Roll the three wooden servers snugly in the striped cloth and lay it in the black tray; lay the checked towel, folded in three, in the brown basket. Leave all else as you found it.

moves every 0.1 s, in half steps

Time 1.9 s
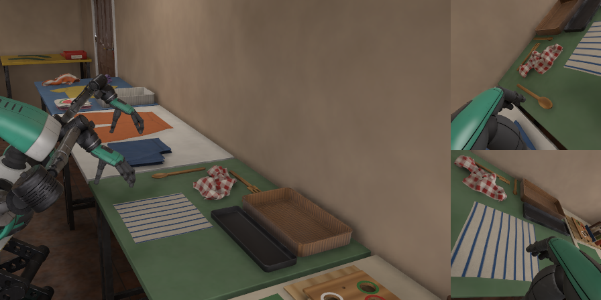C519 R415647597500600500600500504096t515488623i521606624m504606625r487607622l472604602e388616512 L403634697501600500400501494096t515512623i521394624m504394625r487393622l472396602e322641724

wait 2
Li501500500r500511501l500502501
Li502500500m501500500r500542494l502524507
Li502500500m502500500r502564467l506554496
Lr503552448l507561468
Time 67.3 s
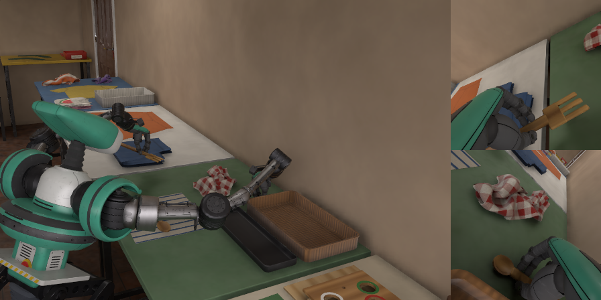C519 R542681644506600503452500588014t515530625i525559626m506559626r490540566l479539559e498657567 L418658707504600506446507416012t515468625i525442626m507441625r490457556l478459551e324644685

Rt500504499i499498499m500498499
Rt501511497i499497498m500496498r500500498l500500499
Rt502516495i499495497m500493497r500500497l500500497
Rt502517495i499494498l501500497
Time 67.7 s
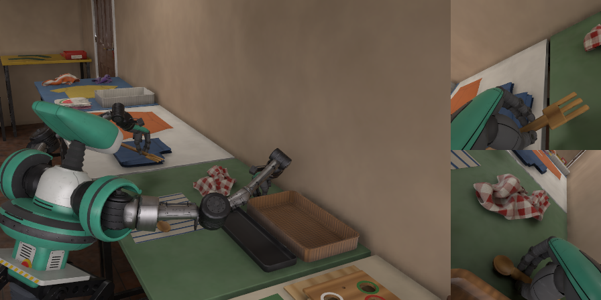C519 R542681643506600503452500588013t515532624i524559625m507559625r490540564l479539558e498657567 L418658706504600506446507416012t515468625i525442626m507441625r490457556l478459551e324644685

Rt502515495i498493498r500500497
Rm499493497r500500497l501501498
Rl500500498
Rr500500497l500500498
Rl500500498
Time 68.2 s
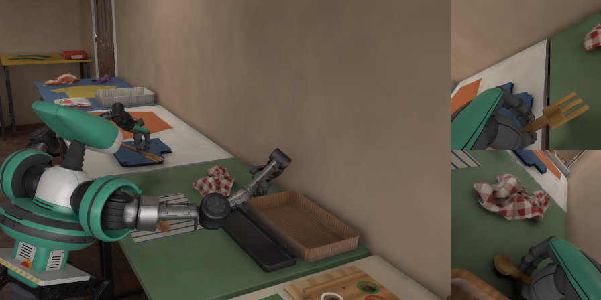C519 R542681643506600503452500588012t515532624i523559625m506559625r490540560l479540555e498657567 L418658706504600506446507416012t515468625i525442626m507441625r490457556l478459551e324644685

R500492500r500501497l500501498
R497470500
R493448501t501514496r500501498l500501498
R487436500
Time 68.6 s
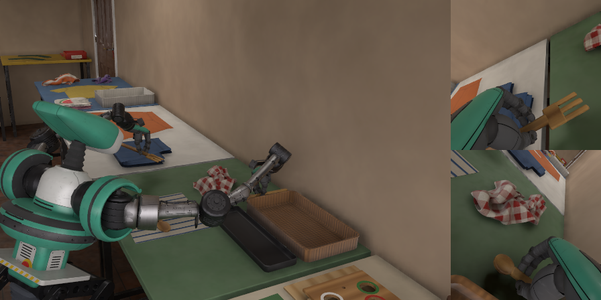C519 R542676644506600503452500588012t515532624i523559625m506559625r490541558l478541552e498655568 L418658707504600506447507416012t515468625i525442626m507441625r490457556l478459551e324644685

R478440502500508500500
R464450506500518500500r500501499l500501499
R449466508500526500500
R441480507500532500500
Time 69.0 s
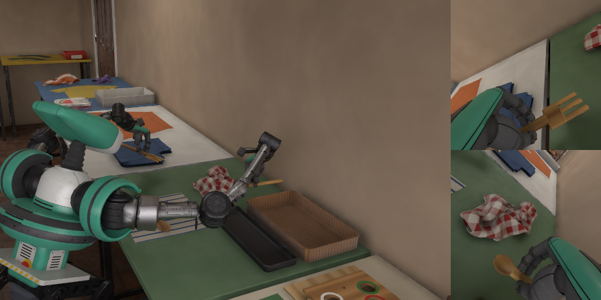C519 R533665645507600502464500593013t515532624i523559625m506559625r490542556l478542551e499654565 L418658707504600506446507416012t515468625i525442626m507441625r490457556l478459551e324644685

R437488508500534500500r499502499
R437490508500534500500e503506456
R435490509501534502500
R438490510501536502500
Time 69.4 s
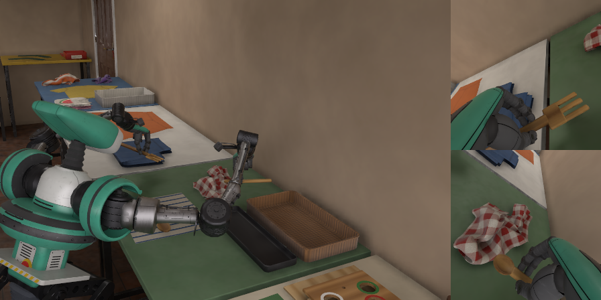C519 R520663647507600501489500599013t515532624i523559625m506559625r489543556l478542551e499656556 L418658707504600506446507416012t515468625i525442626m507441625r490457556l478459551e324643685

R438492510501536502500
R438490510500534500500
R437490508500534500500
R438490510498534501500
